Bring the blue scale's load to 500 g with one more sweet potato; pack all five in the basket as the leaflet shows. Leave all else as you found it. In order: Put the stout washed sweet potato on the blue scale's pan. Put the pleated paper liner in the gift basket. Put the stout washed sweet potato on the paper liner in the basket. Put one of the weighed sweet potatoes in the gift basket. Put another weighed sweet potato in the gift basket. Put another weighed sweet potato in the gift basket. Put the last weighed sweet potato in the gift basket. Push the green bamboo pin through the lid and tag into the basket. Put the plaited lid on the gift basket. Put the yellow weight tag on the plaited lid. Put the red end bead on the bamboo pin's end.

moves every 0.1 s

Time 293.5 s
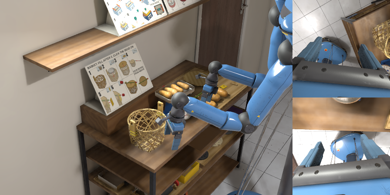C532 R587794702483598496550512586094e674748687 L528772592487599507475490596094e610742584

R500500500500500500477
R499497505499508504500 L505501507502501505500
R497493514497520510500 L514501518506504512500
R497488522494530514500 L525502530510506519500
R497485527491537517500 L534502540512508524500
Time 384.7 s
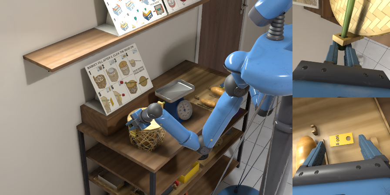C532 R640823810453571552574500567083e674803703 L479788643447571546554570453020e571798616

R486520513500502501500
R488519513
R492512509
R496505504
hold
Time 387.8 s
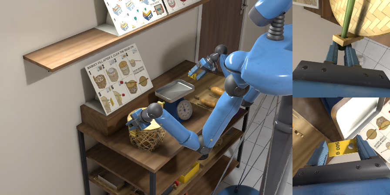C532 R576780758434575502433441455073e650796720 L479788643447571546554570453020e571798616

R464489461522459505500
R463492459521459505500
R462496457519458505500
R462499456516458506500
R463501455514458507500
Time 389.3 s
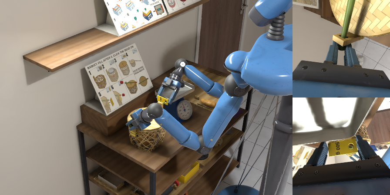C532 R527789705454570446576500435073e622784714 L479788643447571546554570453020e571798616

R498499499
R496499497501501499500
R495499494
R495500493500500500500
R495500493
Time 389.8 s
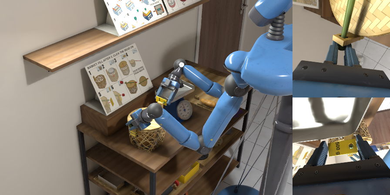C532 R525789703454571447576500434073e620783713 L479788643447571546554570453020e571798616

R494499492
R492499490
R492500490
R495500493
R498500496500500500513
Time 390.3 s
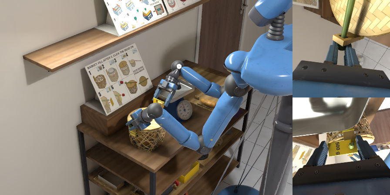C532 R521789698454571447576500435073e618782711 L479788643447571546554570453020e571798616

hold
R500499500
hold
R501498500
R501487501
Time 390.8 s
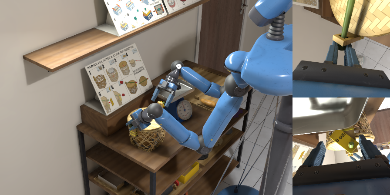C532 R521789698454571447576500435086e617781711 L479788643447571546554570453020e571798616

R503475504
R509472515500502500500
R514478528499504498460
R514486545497511496500
R511492558496519493500
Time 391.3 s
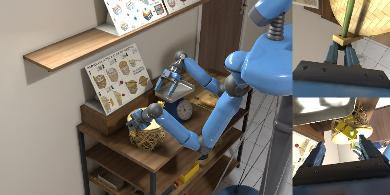C532 R525777707453571448572498430086e617779717 L479788643447571546554570453020e571798616

R507499565495525492500
R502505568494528492500
R500510568493530492500
R500511568493531493500
R501515568494530495500
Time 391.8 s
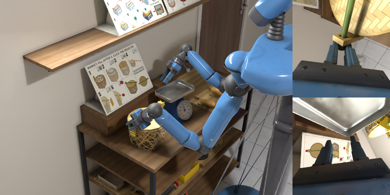C532 R529780748440574469521478405046e622778729 L479788643447571546554570453020e571798616

R502520567496530496500
R504528564499529496500
R507535561503528496500
R510541558508527497500
R512543555511525497500
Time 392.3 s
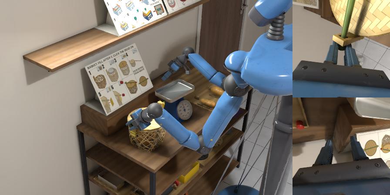C532 R532794780437578500472477407046e628780734 L479788643447571546554570453020e571798616

R513545550514525499500
R514543545516524501500
R513535533514518501500
R509523521512512501500
R505512509507507501500
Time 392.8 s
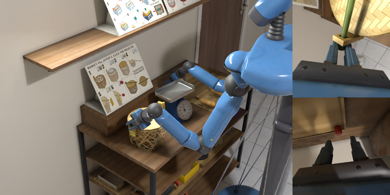C532 R541817805447572544434499424046e633786729 L479788643447571546554570453020e571798616

R501503501
R500500499501500500500
hold
hold
R492510506501499500500
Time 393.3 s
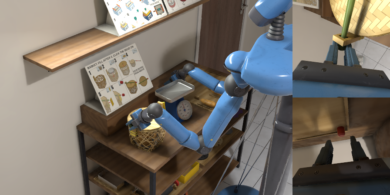C532 R541818805448571547433500426046e634787728 L479788643447571546554570453020e571798616

R484520512
R483521513
R486518511
R491511507
R496505503500500501465
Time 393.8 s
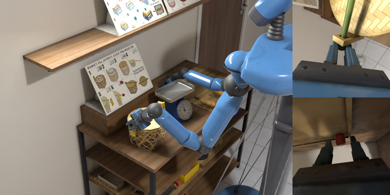C532 R534828811448571547434501425046e627780734 L479788643447571546554570453020e571798616

hold
hold
hold
hold
hold
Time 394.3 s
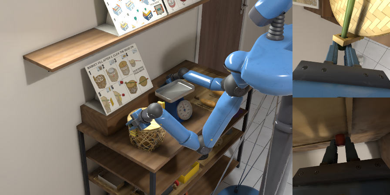C532 R533828811447570547434500425023e627780734 L479788643447571546554570453020e571798616

hold
hold
R500497500500500500490
R501482499499500500500
R502465495496499501500
